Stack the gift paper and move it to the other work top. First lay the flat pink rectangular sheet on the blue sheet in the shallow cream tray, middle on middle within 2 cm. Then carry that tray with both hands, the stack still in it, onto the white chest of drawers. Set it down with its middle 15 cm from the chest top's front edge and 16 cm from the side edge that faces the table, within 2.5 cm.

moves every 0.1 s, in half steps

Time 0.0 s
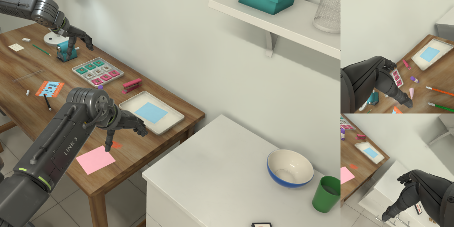C541 R475656403500600500569500572081t513490603i518589604m503590605r489590602l476588586e429629319 L425659516500600500431500428081t513510603i518411604m503410605r489410602l476412586e332613509

R496498499 L496498499
R498504500 L498504500
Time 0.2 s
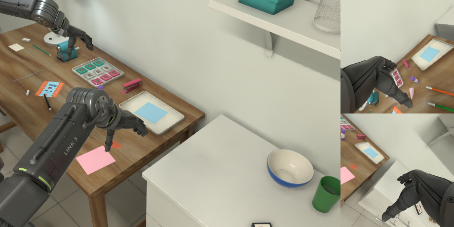C541 R475656403500600500569500572081t513490603i518589604m503590605r489590602l476588586e429629319 L425659516500600500431500428081t513510603i518411604m503410605r489410602l476412586e332613509

R498518500e502518500 L498518500e502520500
R498536500e502536500 L498536501e502538500
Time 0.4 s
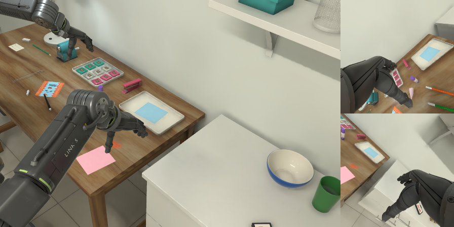C541 R475658403500600500569500572081t513490603i518589604m503590605r489590602l476588586e429630319 L425662516500600500431500428081t513510603i518411604m503410605r489410602l476412586e333614509

R496550499e500550500 L496552501e500550502
R496556499e500552500 L496556499e501552502
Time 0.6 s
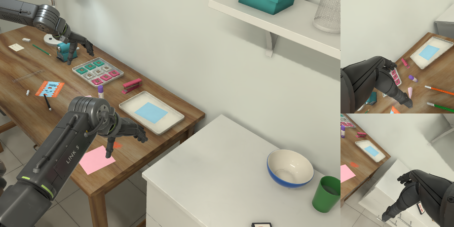C541 R475663403500600500569500572081t513490603i518589604m503590605r489590602l476588586e429634319 L425667516500600500431500428081t513510603i518411604m503410605r489410602l476412586e333619509

R496554499e502550500 L496554499e501552502
R496544501e501548502 L498546500e502548500
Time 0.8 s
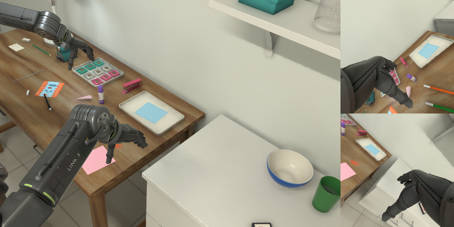C541 R475668403500600500569500572081t513490603i518589604m503590605r489590602l476588586e429639319 L425672516500600500431500428081t513510603i518411604m503410605r489410602l476412586e333623509

R498530501e501540504 L498530500e501542496
Re501524502
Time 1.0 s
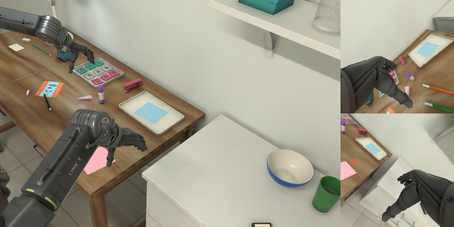C541 R475671403500600500569500572081t513490603i518589604m503590605r489590602l476588586e429643319 L425674516500600500431500428081t513510603i518411604m503410605r489410602l476412586e333627509

hold
hold
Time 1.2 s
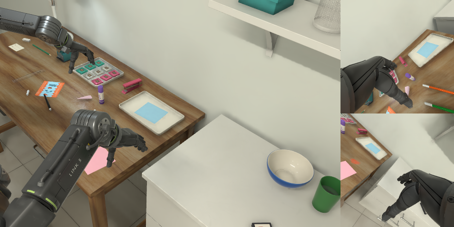C541 R475671403500600500569500572081t513490603i518589604m503590605r489590602l476588586e429644319 L425674516500600500431500428081t513510603i518411604m503410605r489410602l476412586e332629509

R496498499
hold
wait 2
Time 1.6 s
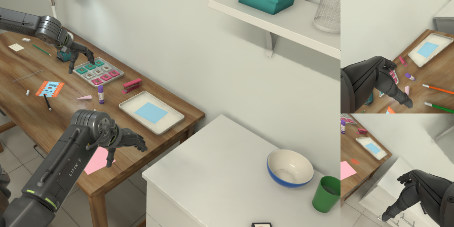C541 R475671403500600500569500572081t513490603i518589604m503590605r489590602l476588586e429644319 L425674516500600500431500428081t513510603i518411604m503410605r489410602l476412586e333628509

Rr500495501l500499500
Ri501500500m501500500r500472498l501485506
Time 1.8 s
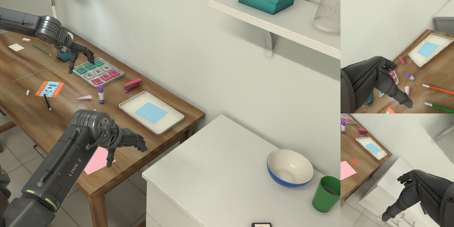C541 R475671403500600500569500572081t513490603i518589604m503590605r489587603l476587586e429644319 L425674516500600500431500428081t513510603i518411604m503410605r489410602l476412586e333628509

Ri502500500m502500500r501448478l504459500
Rr502452460l506447479
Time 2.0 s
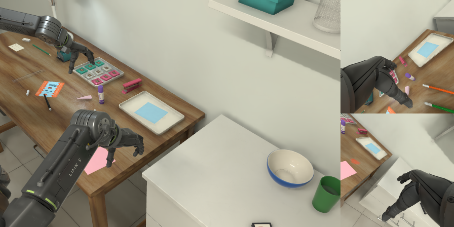C541 R475671403500600500569500572081t513490603i519589604m505590605r491549593l479560591e429644319 L425674516500600500431500428081t513510603i518411604m503410605r489410602l476412586e333628509

Rr501473457l504461462
Rr501492475l502484465
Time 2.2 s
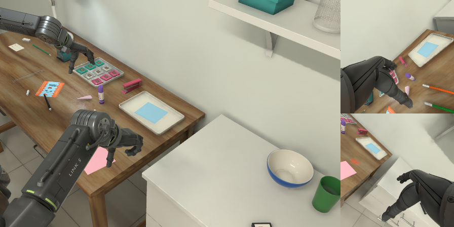C541 R475671403500600500569500572081t513490603i520589604m505590605r491534562l482532562e429644319 L425674516500600500431500428081t513510603i518411604m503410605r489410602l476412586e333628509

Rr500499492l500500483
Rr500500498l500500494
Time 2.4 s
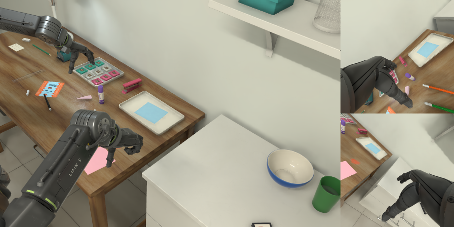C541 R475671403500600500569500572081t513489603i520589604m505590605r491533559l482533553e429644319 L425674516500600500431500428081t513510603i518411604m503410605r489410602l476412586e333628509

R498500500r500501497l500501498
R498510501500494502500
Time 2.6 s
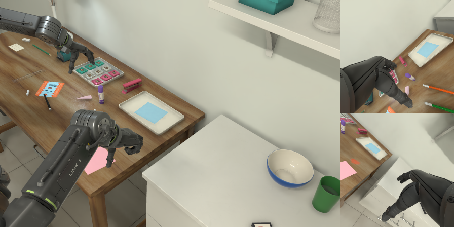C541 R475671403500600500569500572081t513489603i520589604m505590605r491534557l482533551e429644319 L425674516500600500431500428081t513510603i518411604m503410605r489410602l476412586e333628509

R498528508501486504500l501500499e525534500
R500552518502472509500l501500499e545562502
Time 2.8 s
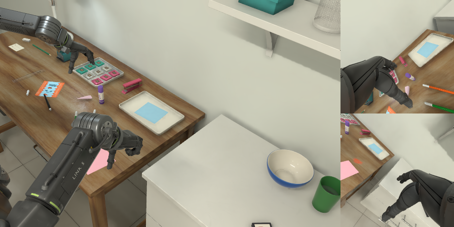C541 R475674404498600500565501576081t513489603i520589604m505590605r491534556l482533551e431646319 L425674516500600500431500428081t513510603i518411604m503410605r489410602l476412586e333628509

R497574532502458511500e565588513
R488592553501444513500e578604529
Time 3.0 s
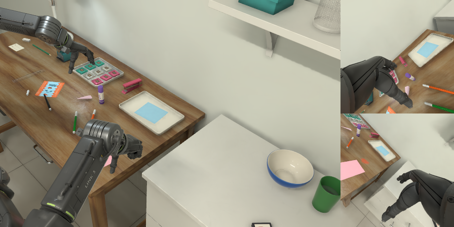C541 R475682407494600500553503585081t513489603i520589604m505590605r491534556l482533550e436654320 L425674516500600500431500428081t513510603i518411604m503410605r489410602l476412586e333628509

R470604577502430511500e587620547
R452608600504418507500
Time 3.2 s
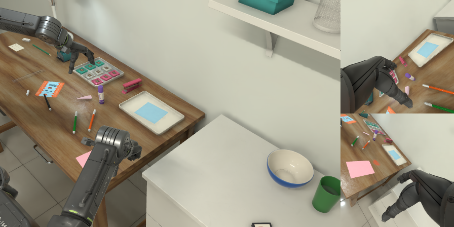C541 R472692414490600499532504594081t513489603i520589604m505590605r492534556l482533550e444664324 L425674516500600500431500428081t513510603i518411604m503410605r489410602l476412586e333629509

R431602619505408503500e588620597 Le500500500
R413590627507404497500e580606615
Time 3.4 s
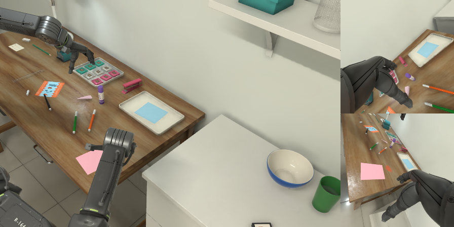C541 R466701426490599498503503600081t513489603i520589604m505590605r492534556l482533550e452675332 L425674516500600500431500428081t513510603i518411604m503410605r489410602l476412586e332628509

R400572627508406494500e567592627
R395556615509412490500e552570629
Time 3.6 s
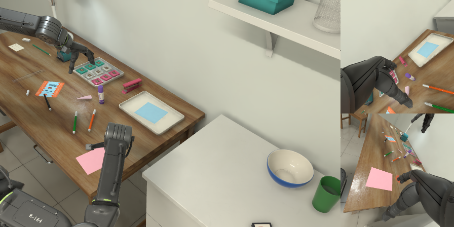C541 R457708437493600497474501596081t513489603i520589604m505590605r492534556l482533550e459684343 L425674516500600500431500428081t513510603i518411604m503410605r489410602l476412586e332629509

R401542596509422490500e537552615
R417528573509438490500e524534592
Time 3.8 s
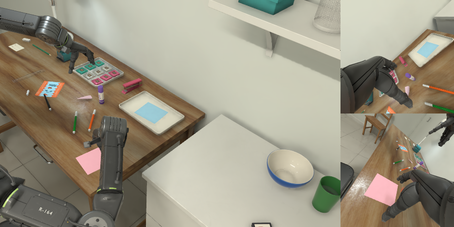C541 R449712446497600498451500587081t513489603i520589604m505590605r492534556l482533550e462689355 L425675516500600500431500428081t513510603i518411604m503410605r489410602l476412586e332628509

R442516546508458494500e512520560
R468506523505478497500
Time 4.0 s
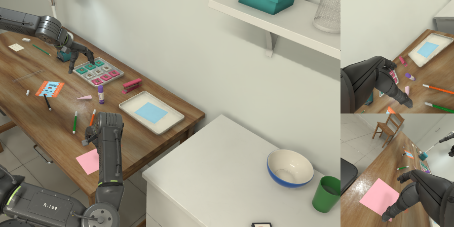C541 R444713450499600500441499580081t513489603i520589604m505590605r492534556l482533550e464691361 L425674516500600500431500428081t513510603i518411604m503410605r489410602l476412586e332628509

R486502507502492499500
hold
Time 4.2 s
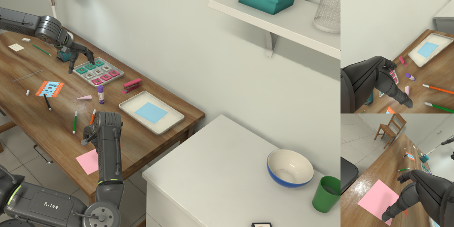C541 R443713450499600501439499579081t513489603i520589604m505590605r492534556l482533550e464692363 L425674516500600500431500428081t513510603i518411604m503410605r489410602l476412586e332628509

hold
hold
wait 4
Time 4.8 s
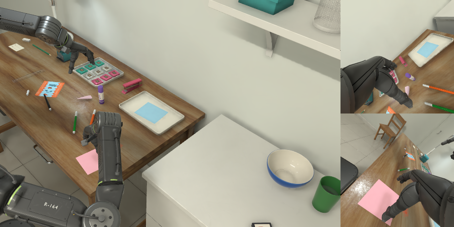C541 R443713450499600501439499579081t513489603i520589604m505590605r492534556l482533550e464692363 L425674516500600500431500428081t513510603i518411604m503410605r489410602l476412586e332628509

R498518501t500503501i500494501m500497500e500496498
R500538502t500505501i500492501m500495500e499498496
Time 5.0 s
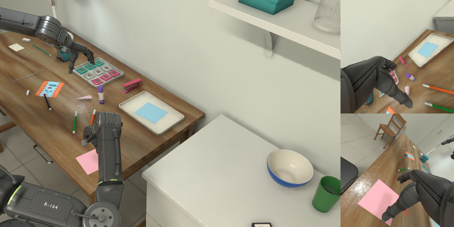C541 R443714450499600501439499579081t513490603i520588605m505589605r492534556l482533550e464692363 L425674516500600500431500428081t513510603i518411604m503410605r489410602l476412586e332628509

R501556502m500495500e496508489
R500560502t500505501m500495500e496514493
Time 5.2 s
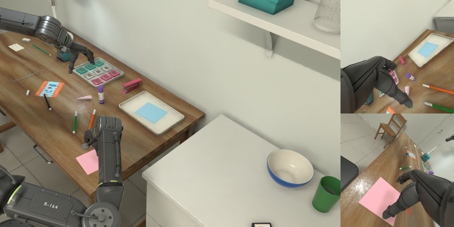C541 R443719451499600501439499579077t513494604i520581605m505585605r492534556l482533550e464692362 L425674516500600500431500428081t513510603i518411604m503410605r489410602l476412586e332628509

R498554500t500505501i500498500m500498500
R498540500t500516502i500493501m500493500r500500498l500500498
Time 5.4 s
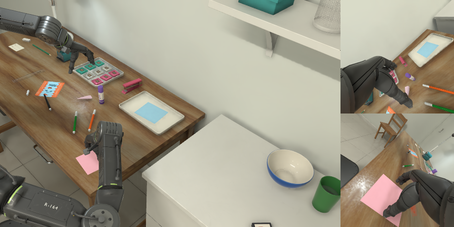C541 R443725451499600501439499579073t513496605i520581605m505583605r492534556l482533550e463693361 L425675516500600500431500428081t513510603i518411604m503410605r489410602l476412586e332628509

R498522500t500502500i500499500m500498500r500499500l500499500
R498510500t500511501i500495501m500493500r500500498l500500499
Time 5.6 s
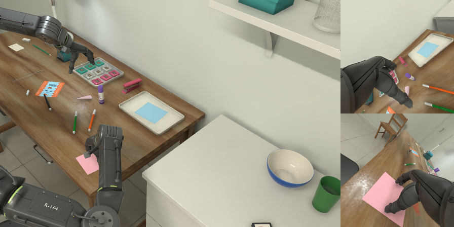C541 R443728451499600501439499579061t513504606i520577606m505580605r492534555l482533549e463694360 L425674516500600500431500428081t513510603i518411604m503410605r489410602l476412586e332628509

Rt500493498i500504499m500501500r500500501l500500501
Rm500502500
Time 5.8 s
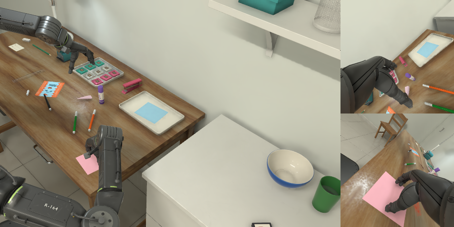C541 R443728451499600501439499579059t513505606i520577606m505578605r492534554l482533549e463694360 L425674516500600500431500428081t513510603i518411604m503410605r489410602l476412586e332628509

hold
hold
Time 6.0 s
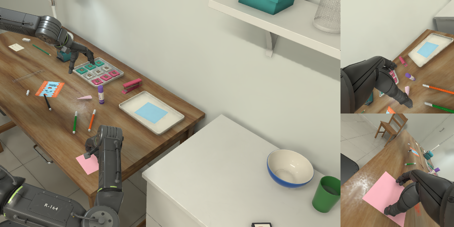C541 R443728451499600501439499579069t513499604i520580605m505581605r492534555l482533550e463694360 L425674516500600500431500428081t513510603i518411604m503410605r489410602l476412586e332628509

R498500500t500499500
R498502500
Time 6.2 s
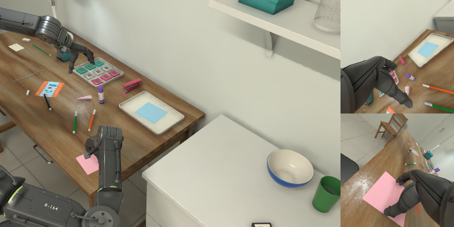C541 R443728451499600501439499579071t513497604i520581605m505581605r492534556l482533550e463694360 L425674516500600500431500428081t513510603i518411604m503410605r489410602l476412586e332628509

R498504500
R498504500
